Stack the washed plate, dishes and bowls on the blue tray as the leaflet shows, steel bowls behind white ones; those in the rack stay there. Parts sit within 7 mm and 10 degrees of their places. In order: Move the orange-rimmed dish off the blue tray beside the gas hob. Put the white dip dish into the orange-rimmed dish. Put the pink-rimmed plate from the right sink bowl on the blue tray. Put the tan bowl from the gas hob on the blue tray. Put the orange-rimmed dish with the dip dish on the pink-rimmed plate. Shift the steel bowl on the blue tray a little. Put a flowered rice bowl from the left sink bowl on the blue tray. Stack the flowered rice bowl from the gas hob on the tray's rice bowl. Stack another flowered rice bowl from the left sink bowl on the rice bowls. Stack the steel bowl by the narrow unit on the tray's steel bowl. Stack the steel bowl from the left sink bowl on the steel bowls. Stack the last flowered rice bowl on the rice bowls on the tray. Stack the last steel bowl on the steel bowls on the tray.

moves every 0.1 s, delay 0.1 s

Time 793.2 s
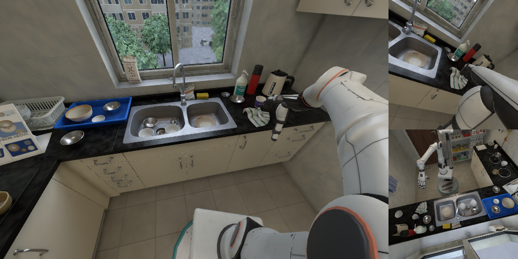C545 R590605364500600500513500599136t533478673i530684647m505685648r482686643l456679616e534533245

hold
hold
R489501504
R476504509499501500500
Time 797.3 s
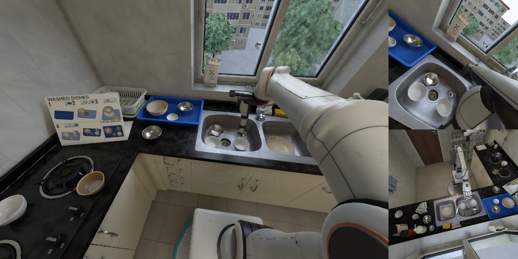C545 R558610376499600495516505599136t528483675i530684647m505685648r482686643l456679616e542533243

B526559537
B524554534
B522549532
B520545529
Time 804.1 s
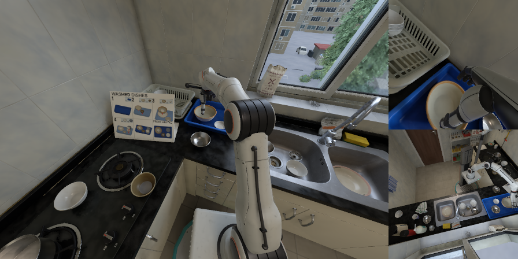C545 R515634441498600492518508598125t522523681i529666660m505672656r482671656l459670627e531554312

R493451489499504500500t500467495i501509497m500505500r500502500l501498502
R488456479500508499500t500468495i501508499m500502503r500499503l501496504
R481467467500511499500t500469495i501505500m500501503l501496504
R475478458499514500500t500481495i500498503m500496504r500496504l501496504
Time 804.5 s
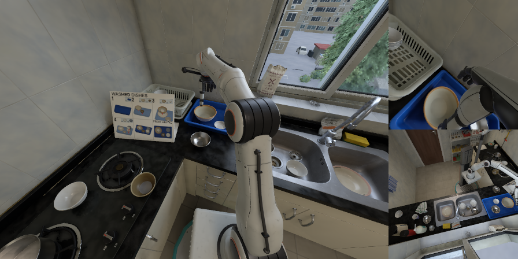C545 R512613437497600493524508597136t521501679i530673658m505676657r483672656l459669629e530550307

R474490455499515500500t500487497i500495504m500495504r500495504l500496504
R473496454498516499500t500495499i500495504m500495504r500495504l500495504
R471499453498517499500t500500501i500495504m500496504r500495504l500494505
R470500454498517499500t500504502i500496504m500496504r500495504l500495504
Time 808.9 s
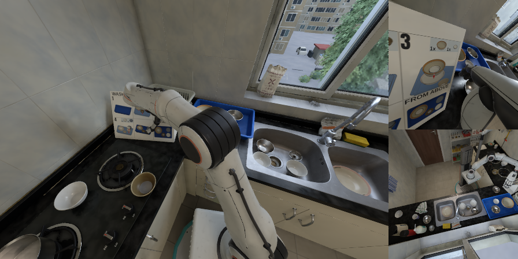C545 R460635388493600495586509550136t521448650i530682651m505682652r482683646l456677620e506550294

Rt507523518
Rt507522514r500501499
Rt506515509
Rt503510505
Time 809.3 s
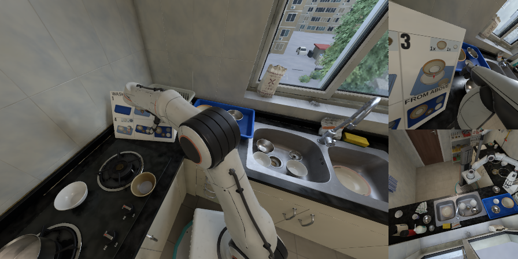C545 R460635388493600495586509550136t529471669i530684648m505684649r482685644l457676621e506550294

Rt496508503
hold
hold
hold
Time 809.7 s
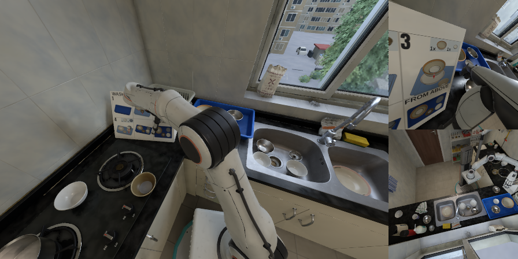C545 R460635388492600495586509550136t528483675i530684648m505684649r482686643l457676621e506550294

R509491503
R518485507
R532485514500499500500
R543492519
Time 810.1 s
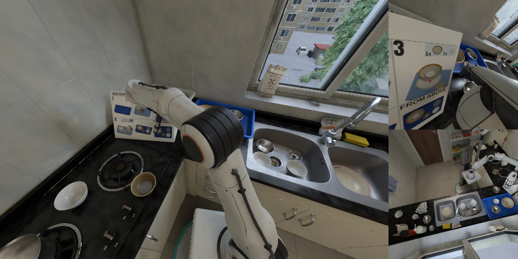C545 R463632389492600496586509550136t527484675i530684648m505684649r482686643l457676621e508549294

R548495522500499500500
R549497525501499500500
R546498530501499500500
R542499534501499499500
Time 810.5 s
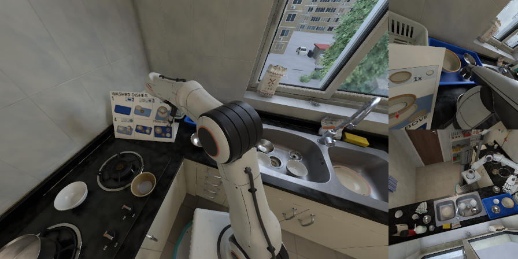C545 R482630399492600495585509552136t527484675i530684648m505684649r482686643l457676621e516546295

R538500538501498499500
R534499541
R531499545501499500500
R529499547501499500500
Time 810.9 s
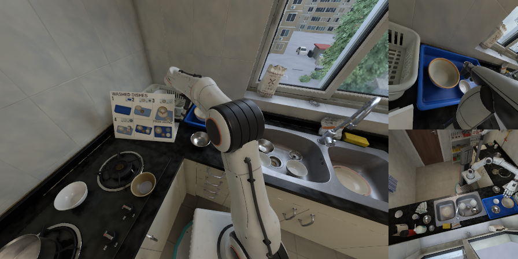C545 R499630416493600494584509554136t527484675i530684648m505684649r482686643l457676621e519550303

R526499547502498499500
R523499545
R517499537502499500500
R512500527
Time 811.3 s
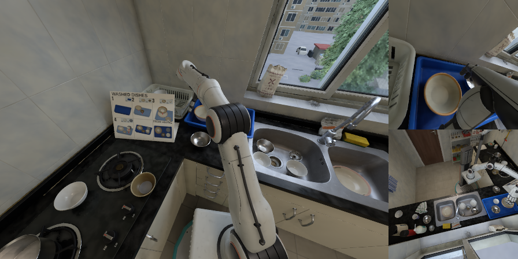C545 R510630436493600494583509556136t527484675i530684648m505684649r482686643l457676621e521563318

R506499514
hold
hold
hold
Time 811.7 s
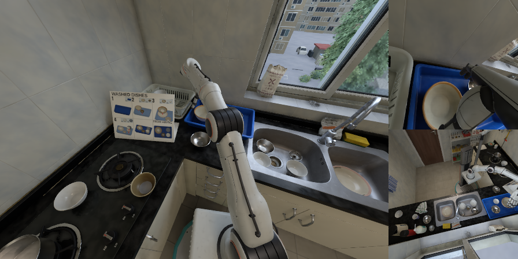C545 R514630443493600495582509556136t527484675i530684648m505684649r482686643l457676621e521570324

hold
hold
R500498499
hold
hold
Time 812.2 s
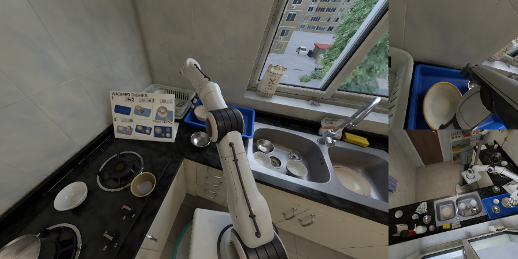C545 R513630444493600495582508556136t527484675i530684648m505684649r482686643l457676621e521570324

hold
R500507499
R500517499
R500528499500499500500
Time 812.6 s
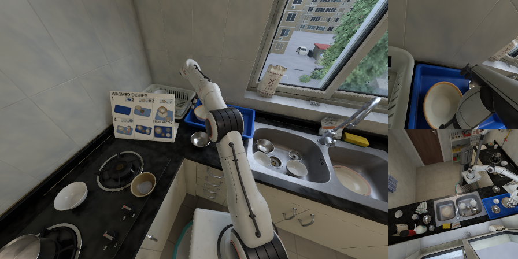C545 R513632444493600495582508556136t527484675i530684648m505684649r482686643l457676621e521570324

R501532499
R501530498
R501526498
R500518499
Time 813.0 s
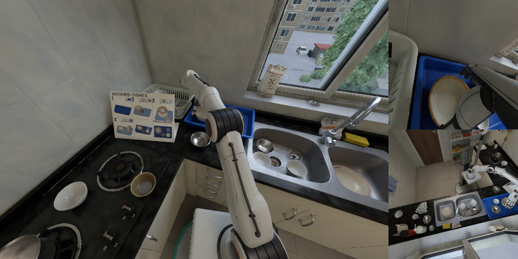C545 R513646444493600495582508557136t527484675i530684648m505684649r482686643l457676621e521570324

R500512499
R501505499
R501501499
hold
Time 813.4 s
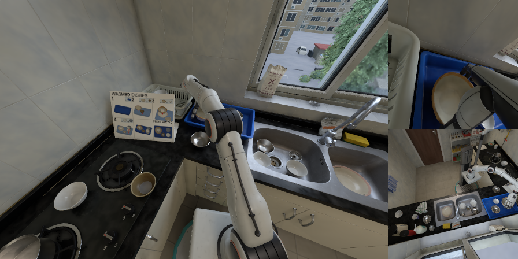C545 R513651444493600495582508557136t527484675i530684648m505684649r482686643l457676621e521571325

hold
Rt494507502i500495506m500495506r500495505l502495506
hold
Rt495507501i500494505m500495505r500495505l502495506
Rt498504500i500499501m500494505r500496505l502494506
Rt499499500i500498501m500499500r500495505l501498502
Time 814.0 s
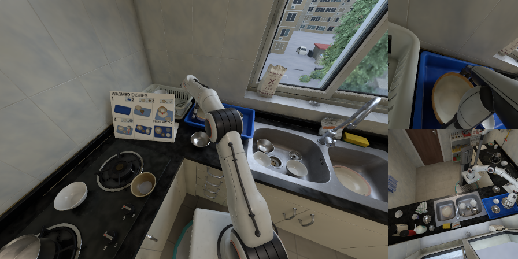C545 R513651444493600495582508557136t522489676i530680653m505680655r482681648l459671627e521571325

Rt500512503i500495503m500498500r500494506l500501499
Rt500524505i499489506m500496500
Rt501534504i499486507m500493502
Ri499486507r500496502
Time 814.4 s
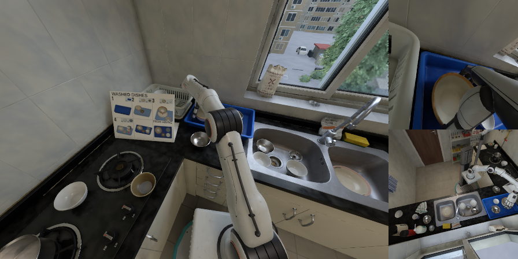C545 R513651444493600495582508557136t522493677i530679654m505678655r482675654l459670628e521571325

Rt501529504r500495502
hold
hold
Rr501496502
R501497499
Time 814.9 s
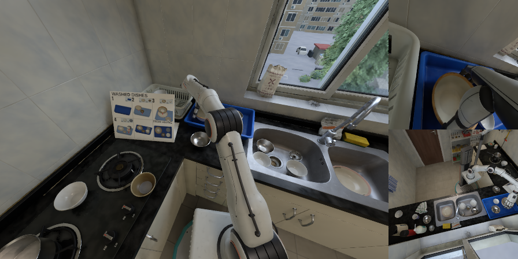C545 R513651444493600495582508557136t522494677i530679653m505678655r482675654l459670628e521571325

R501487499500500500500
R501474500
R501459500
R501450499
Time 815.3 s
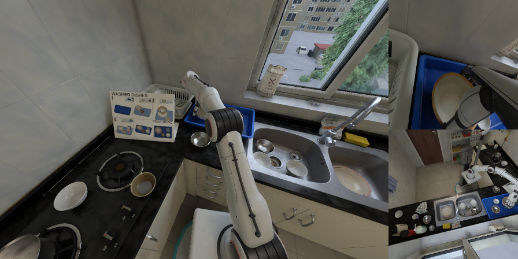C545 R513644444493600495582509557136t523495677i530679653m505678655r482675654l459670628e521570324

R501444498
R499444496
R495449488
R489455478
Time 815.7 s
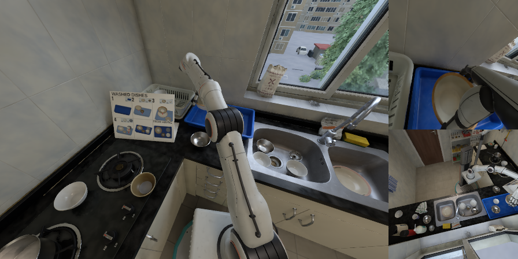C545 R512621443493600496582509557136t523495677i530679653m505678655r482675654l459670627e521570324

R482464466500501500500t499529504m501493503
R478477458500502500500
R475488453499502500500
R475493452
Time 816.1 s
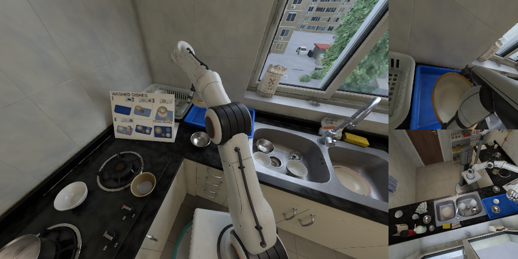C545 R504609428492600496583509555136t522495677i530679654m505678655r482675654l459670627e520558314

R475497452499501499500
R474498453499502500500
R471498454498502500500
R469498456498502500500
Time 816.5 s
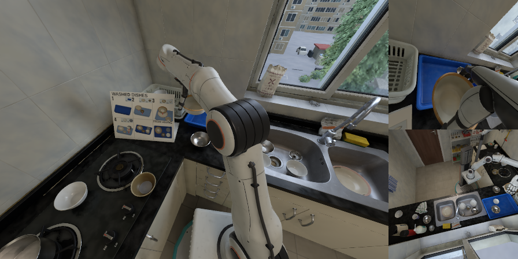C545 R493608408492600497584509553136t522495677i530679654m505678655r482675654l459670627e519547298

R465499460
R461500464499501500500
R457502474499502500500
R454507483
